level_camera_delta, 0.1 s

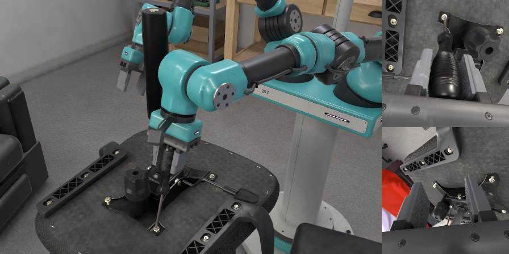R -166 477 973, -33 88 -35, 73 47 49, 49. L -46 485 642, -19 97 -14, -85 -9 52, 34. Camera 1450, 0 53 85, 100 0 0

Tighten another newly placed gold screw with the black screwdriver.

R500500500 L500499499510448508467
